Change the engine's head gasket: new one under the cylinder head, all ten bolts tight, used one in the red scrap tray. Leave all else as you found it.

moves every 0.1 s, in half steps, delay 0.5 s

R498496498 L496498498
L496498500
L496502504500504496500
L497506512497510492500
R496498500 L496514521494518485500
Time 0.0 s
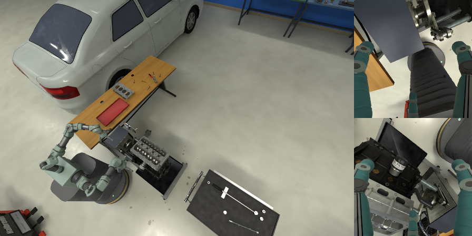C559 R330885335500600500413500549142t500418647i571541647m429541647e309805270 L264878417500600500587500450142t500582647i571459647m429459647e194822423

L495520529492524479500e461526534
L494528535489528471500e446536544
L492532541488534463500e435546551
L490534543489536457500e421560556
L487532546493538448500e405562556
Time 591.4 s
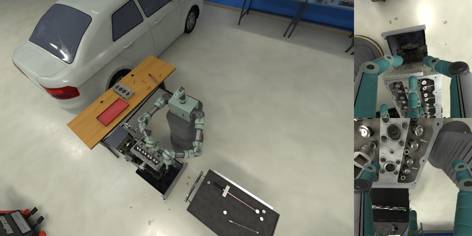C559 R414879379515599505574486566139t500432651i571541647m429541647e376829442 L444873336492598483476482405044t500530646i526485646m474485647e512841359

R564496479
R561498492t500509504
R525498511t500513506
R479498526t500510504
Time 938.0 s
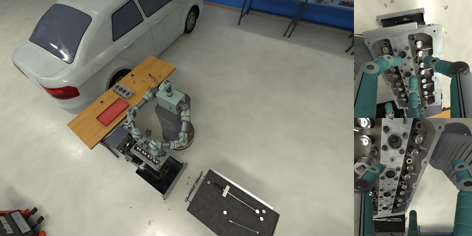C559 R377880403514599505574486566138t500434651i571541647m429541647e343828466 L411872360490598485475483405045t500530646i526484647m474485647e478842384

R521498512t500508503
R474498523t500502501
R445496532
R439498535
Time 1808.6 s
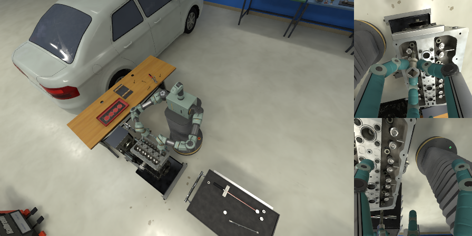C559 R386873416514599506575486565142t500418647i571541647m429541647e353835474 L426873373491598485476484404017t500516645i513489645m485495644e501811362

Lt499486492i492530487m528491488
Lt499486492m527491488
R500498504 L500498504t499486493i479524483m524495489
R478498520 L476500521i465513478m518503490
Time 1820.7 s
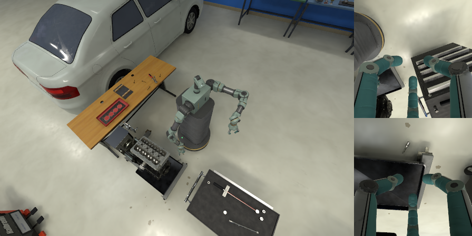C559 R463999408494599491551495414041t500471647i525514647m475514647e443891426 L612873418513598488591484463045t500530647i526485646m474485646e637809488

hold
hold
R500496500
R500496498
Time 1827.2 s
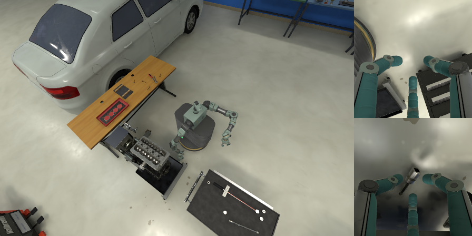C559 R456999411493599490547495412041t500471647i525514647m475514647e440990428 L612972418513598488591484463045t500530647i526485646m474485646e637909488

R499510490
R499516486504498498500t500496500
R501520486
R499530490
R501538494
R500536498
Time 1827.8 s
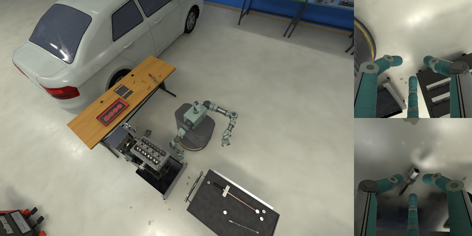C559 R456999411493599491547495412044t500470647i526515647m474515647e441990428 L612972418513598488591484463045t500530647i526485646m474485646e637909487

R500526498500498500500
R500514498
hold
hold
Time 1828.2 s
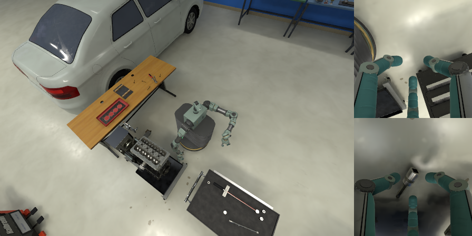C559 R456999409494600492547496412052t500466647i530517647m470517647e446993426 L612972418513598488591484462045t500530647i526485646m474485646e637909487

hold
Rt500505500i497499501m504498500
Rt500513500i490495501m511494500
Ri490495500m511494500
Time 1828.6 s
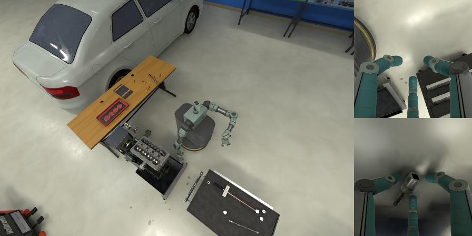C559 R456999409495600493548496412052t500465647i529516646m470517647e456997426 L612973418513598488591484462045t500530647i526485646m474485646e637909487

Rt500503499i497499499m502499499
Rt500505498i490495497m507496497
Rt500509497i485492495m511494495
Rt500511497i485492495m513492495
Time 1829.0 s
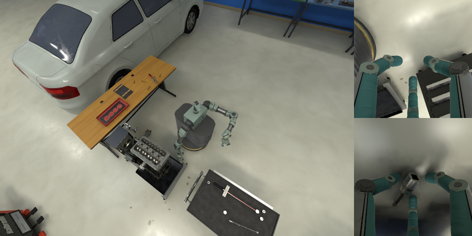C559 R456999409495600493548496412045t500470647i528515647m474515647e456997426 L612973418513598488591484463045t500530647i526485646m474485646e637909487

Rt500506498i492496497m507495497
Ri499500500m505496498
Ri501501501m504495498
Rm504494498
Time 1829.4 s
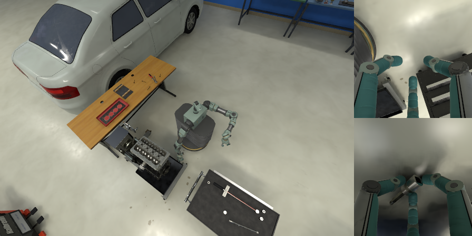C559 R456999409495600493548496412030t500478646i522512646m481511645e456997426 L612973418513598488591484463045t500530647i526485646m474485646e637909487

Rt500505498i500501500m505493497
hold
hold
R507496505t500504498i500501501m504493497
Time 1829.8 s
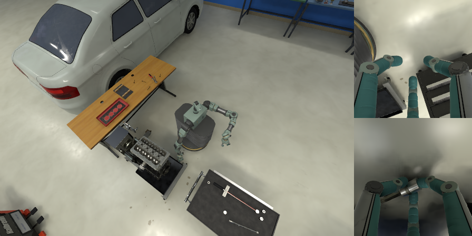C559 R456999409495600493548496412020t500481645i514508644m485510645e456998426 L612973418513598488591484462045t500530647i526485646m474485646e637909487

R515494510
R528494517
R536496520
R538498520
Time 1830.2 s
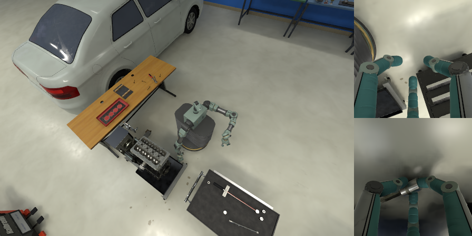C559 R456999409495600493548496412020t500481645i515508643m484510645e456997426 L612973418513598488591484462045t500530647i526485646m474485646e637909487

R536498518
R528498517t500506498i501501501m504493497
R521498512
R513498507
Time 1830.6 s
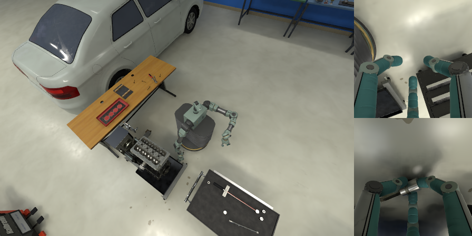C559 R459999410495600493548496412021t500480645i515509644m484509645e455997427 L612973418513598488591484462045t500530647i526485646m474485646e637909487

hold
hold
hold
R500498500t500505498m504495498
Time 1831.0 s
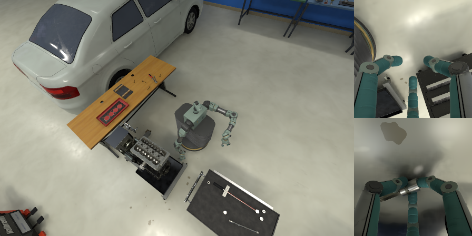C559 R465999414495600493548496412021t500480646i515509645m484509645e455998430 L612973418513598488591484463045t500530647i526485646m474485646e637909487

R500500500t500502499m501498499
Rt500499500i501500500m499500500
Rt500498500i502501500m498501500
Rt500496500i503502500m497501500
R500496502t500495500i504503500m497502500
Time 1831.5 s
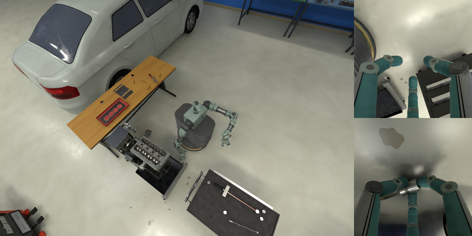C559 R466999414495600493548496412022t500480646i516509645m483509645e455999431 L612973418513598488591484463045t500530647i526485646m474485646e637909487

R500488502t500491501i507504501m493504501
R500478502t500490501i507504501m494504501
R498464500t500495501
R498456500m498502501
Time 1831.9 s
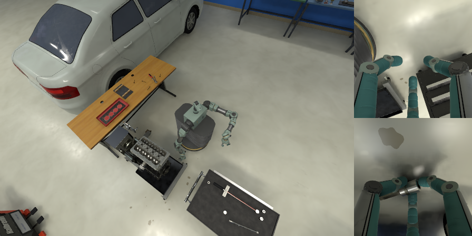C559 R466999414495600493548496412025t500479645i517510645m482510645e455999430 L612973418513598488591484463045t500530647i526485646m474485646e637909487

R500464500t500501500
R500480500
hold
hold
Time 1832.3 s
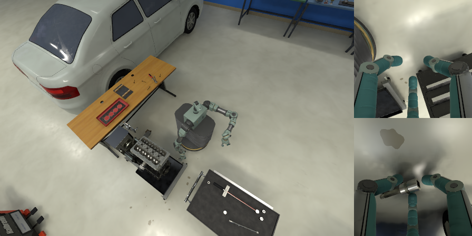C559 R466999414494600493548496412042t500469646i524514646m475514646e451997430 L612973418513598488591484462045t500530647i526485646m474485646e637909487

Ri501500500
R498498500500504500500t500504500i497498500m504498499
R488498499500516498500m505497499
R476498499500530496500t500504500m505498500
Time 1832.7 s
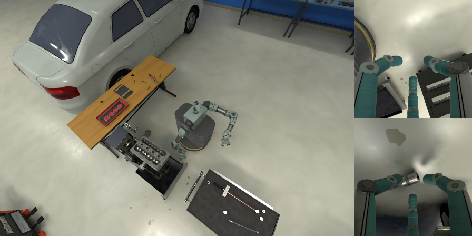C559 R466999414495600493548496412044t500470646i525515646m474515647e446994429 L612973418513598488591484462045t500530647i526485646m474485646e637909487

R466498500498542496500t500504500i497498500m504498500
R464498498498546496500t500501500i499499500m501500500
R464498500498548496500t500505499i494496498m506497498
R464498498500546496500t500501500i499500500m501499500
R464498500500546496500t500504499i496498499m505497499
R464498498500542496500t500500501i501500501m498501501
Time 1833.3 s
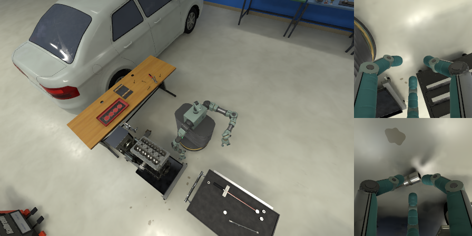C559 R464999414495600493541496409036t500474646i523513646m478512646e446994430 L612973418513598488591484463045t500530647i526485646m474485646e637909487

R476498499498530498500t500502499i497498499m503498499e496496500
Rt500499501i501501501m497502501
Ri501501501m498501501
hold
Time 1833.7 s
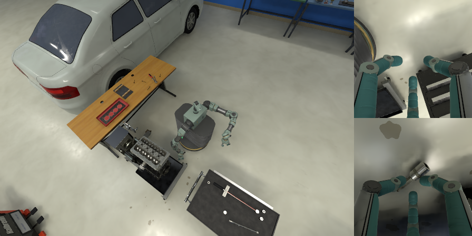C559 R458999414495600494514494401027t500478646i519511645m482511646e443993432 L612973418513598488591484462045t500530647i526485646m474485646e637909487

R500496500500500500500t500499500
hold
hold
R500514502504502498500
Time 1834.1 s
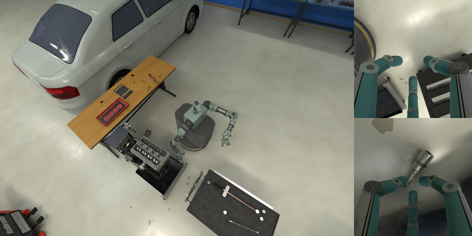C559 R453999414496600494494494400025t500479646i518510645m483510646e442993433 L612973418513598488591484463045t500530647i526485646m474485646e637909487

R500528500506502495500
R500532496506502495500
R497522494
R498516496
R500512500
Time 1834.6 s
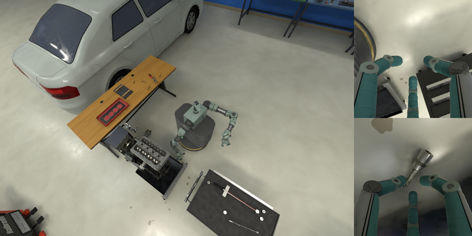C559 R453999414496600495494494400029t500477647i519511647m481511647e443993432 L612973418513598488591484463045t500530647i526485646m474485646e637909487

hold
R502502498
hold
hold
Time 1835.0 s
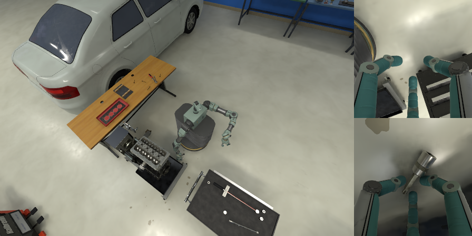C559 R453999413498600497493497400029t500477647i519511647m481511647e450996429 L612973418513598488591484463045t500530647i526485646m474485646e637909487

R500500500498500500500
Rt500501501
hold
hold
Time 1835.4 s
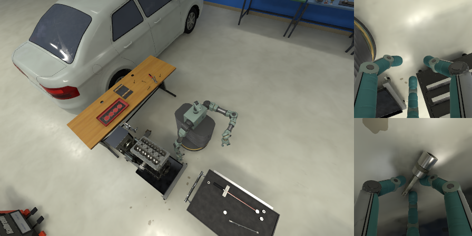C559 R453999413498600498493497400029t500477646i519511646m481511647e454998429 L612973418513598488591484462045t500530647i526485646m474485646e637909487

Rt500505500i497498500m504498500
Rt500506500i496498500
Ri496497500m505497500
Rt500506500i496497500m505497500
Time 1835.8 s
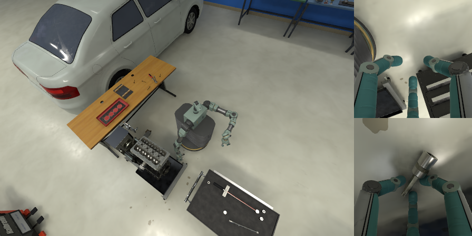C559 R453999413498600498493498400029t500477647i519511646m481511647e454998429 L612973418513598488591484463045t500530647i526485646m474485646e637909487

Rt500507499i496497500m505497500
Rt500507499i495497500m505497500
Rt500508499i495497500m505497500
Ri495497500m505497500
Rt500508499i495497500m505497500
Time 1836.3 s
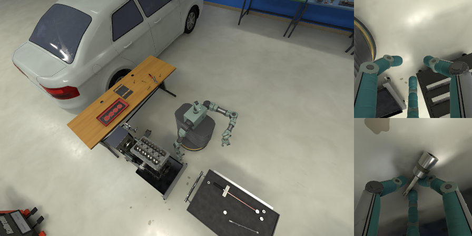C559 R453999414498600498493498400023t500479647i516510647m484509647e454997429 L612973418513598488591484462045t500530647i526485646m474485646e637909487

Rt500504498i495496499m505497499
Ri494496499m501499499
Rt500518492i484490489m516490489
Rt500531483i472483475m529483474
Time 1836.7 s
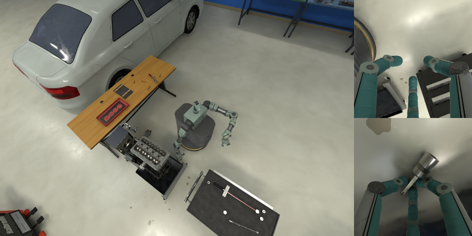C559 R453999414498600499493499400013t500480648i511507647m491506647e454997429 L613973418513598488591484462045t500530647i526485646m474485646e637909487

Rt500539475i464479460m538479460
hold
Rt500536476i466479462
hold
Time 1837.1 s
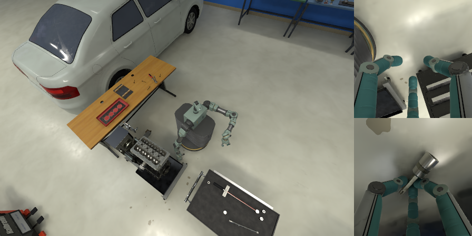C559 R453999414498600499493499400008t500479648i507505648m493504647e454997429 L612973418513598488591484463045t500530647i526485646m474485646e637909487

hold
R502496498
R502492498
R500484500m536479461
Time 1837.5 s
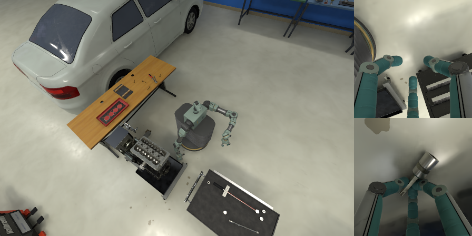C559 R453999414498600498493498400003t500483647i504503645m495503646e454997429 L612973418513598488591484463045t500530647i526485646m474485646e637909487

R500472502e459478494
R500458504e439466496
R505450506
R502460504
R502476500
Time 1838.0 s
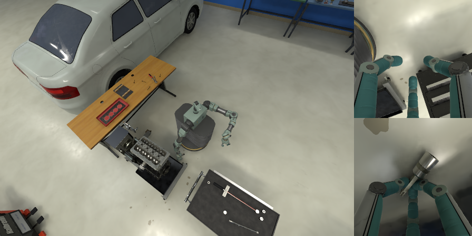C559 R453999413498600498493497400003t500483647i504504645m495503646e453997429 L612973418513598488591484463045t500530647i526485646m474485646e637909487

hold
hold
hold
hold
